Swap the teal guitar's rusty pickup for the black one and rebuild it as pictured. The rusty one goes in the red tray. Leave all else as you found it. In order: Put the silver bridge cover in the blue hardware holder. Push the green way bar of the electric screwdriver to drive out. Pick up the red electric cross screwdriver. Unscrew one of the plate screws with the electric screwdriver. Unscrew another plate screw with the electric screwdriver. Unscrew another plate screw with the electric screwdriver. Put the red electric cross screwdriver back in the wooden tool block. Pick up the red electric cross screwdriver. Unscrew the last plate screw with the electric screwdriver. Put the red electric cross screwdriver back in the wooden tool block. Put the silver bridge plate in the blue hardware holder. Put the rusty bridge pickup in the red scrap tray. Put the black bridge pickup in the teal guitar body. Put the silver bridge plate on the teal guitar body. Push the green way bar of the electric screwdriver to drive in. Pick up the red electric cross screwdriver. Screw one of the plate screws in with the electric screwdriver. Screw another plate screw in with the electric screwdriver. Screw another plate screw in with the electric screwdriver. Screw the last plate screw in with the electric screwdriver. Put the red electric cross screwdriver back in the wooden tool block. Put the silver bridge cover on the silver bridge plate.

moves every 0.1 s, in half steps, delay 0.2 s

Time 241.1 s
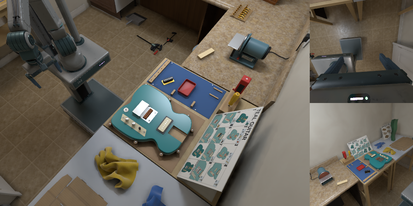C561 R379689390500600500438500421110e361612474

hold
R500496500
R500486500e500486500
R500470500e500468500
R500456500e500456500
R500448500e500456502
R500448500e500458502
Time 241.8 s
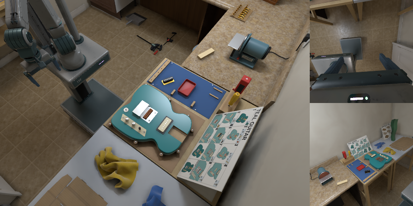C561 R379683390500600500438500421110e361606474

R500454500e500458500
R500456500e500458500
R500458500e500458500
R500458500e500458500
R500458500e500458500
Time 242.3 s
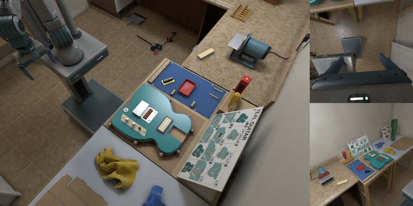C561 R379670390500600500438500421110e361595474

R500460500e500458500
R500460500e500458500
R500462500e500458498
R500470500e500458498
R500484500e500470498
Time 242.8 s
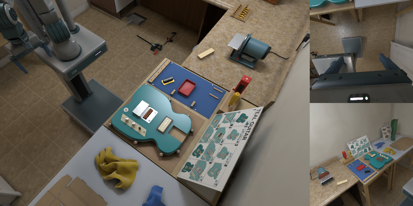C561 R379660390500600500438500421110e361584474

hold
hold
hold
hold
hold
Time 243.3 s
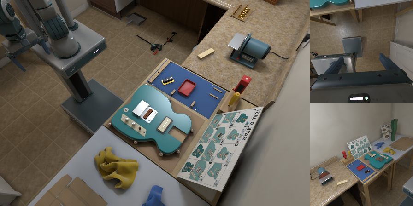C561 R379658390500600500438500421110e361580474

B500500503
B500500509
B500500519
B500500528
B500500537
B500500544
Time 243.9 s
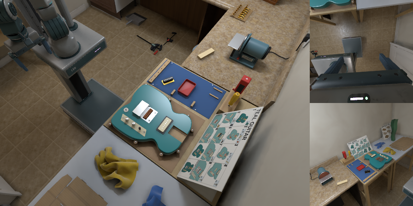C561 R383658391500600500442500419110e361580474

B500500552
R502500500 B500500558
B500500564
B500500570
B500500575
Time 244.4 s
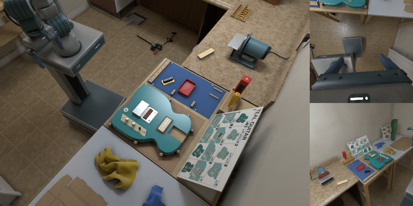C561 R399658397500600500458500409110e361580475

B500500579
B500500582
B500500585
B500500587
B500500587
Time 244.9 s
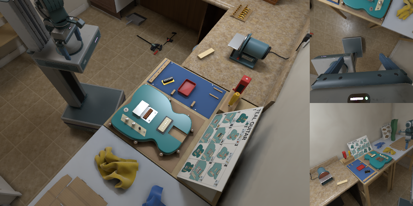C561 R420658411500600500486500401110e361580475

B500500586
B500500585
B500500583
B500500579
B500500574
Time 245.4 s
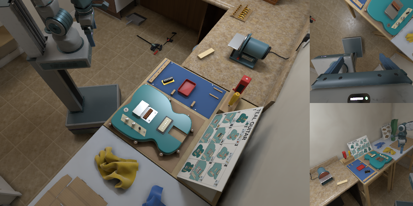C561 R436658433500600500517500401110e361580476

B500500569
B500500564
B500500558
B500500550
B500500542
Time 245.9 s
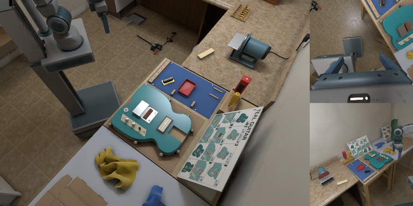C561 R444658453500600500540500408110e361580477

B500500534
B500500526
R500500498 B500500517
B500500508
B501500499
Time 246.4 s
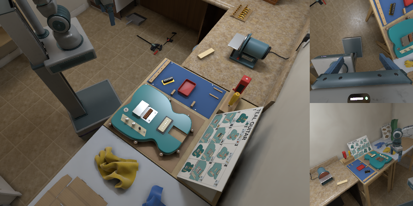C561 R446658463500600500551500414110e361580477

B504500490
R500500500 B509500480
B513500470
B517499462
R500500498 B520499454
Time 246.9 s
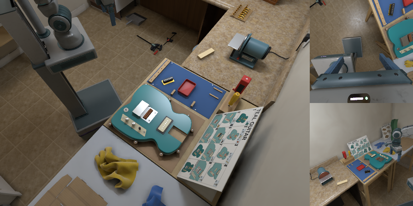C561 R449658461500600500547500412110e364580478

B524499447
B527499441
B530498434
B533498428
B535498424
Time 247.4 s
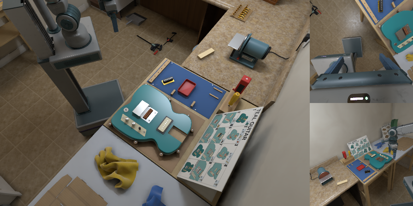C561 R455658449500600500529500404110e376580483

B536497421
B537497417
R498500498 B539497415
B539497416
B539497414
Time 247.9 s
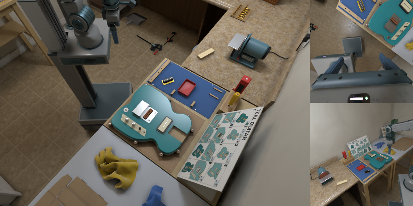C561 R461658430500600500500500400110e395580485

B538497416
B538497418
B536497422
B534497426
B532497431
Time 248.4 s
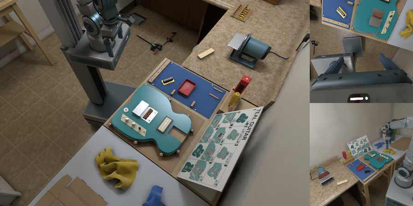C561 R461658408500600500470500405110e415580481

B530498437
B526498445
B523498452
R500498502 B519498458
B516499466
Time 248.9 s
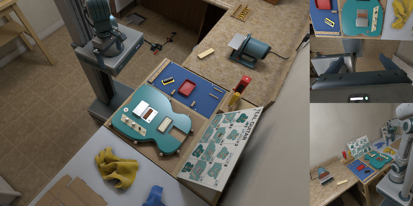C561 R456658392500600500448500415110e428580475

B512499475
B508499483
R500500500
hold
hold
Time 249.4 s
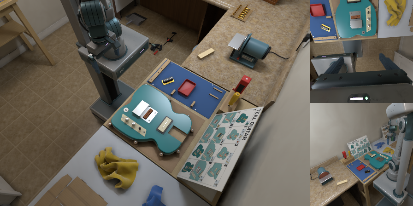C561 R455658388500600500442500418110e433580471

hold
hold
R505494497 B500500500
R511496495
R524530489
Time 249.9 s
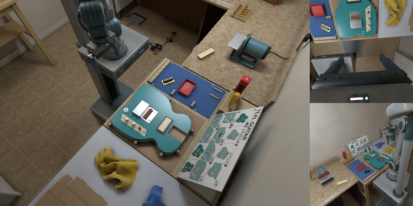C561 R455657388500600500442500418110e433580471

R535568482
R539590481
R541592481
R539592481
R539592479
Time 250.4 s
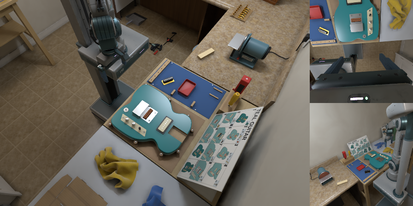C561 R464673384500600500442500418110e440580461

R541594479
R541594481
R541594483
R541592481
R539592479
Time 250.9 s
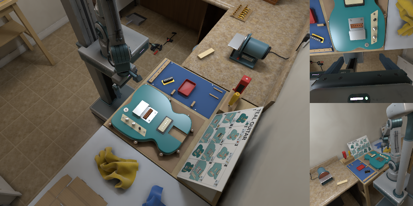C561 R474698379500600500442500418110e456583444

R539592479
R537588481
R534580484
R526562487500502498500
R519542493
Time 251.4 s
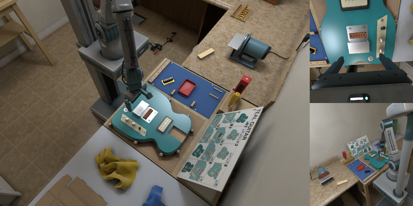C561 R484722374500600500442500418110e471592426

R509520495
hold
R500500500
hold
hold
hold
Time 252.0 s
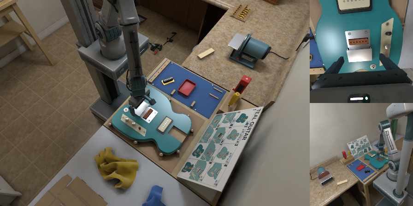C561 R486728373500600500441501419110e474596421

hold
R499518508
R498538516
R498546514
R499540506
R500524500
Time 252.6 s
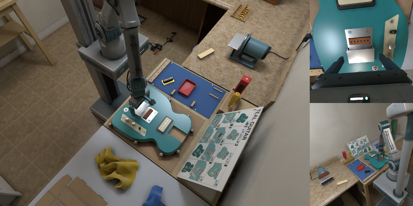C561 R486735375500600500441501419110e475598418

hold
R500500500
R500500502498500502460
R500500500500500502460
R500500500500500500460
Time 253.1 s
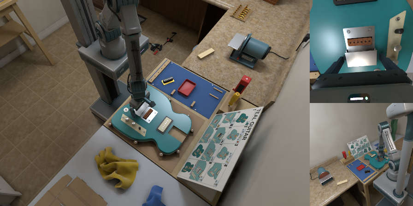C561 R486737375500600500441500419092e476600416

R500500500500498500490
R500500500500498500490
R500500500500500500490
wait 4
R500488500
R502476500
R502468500
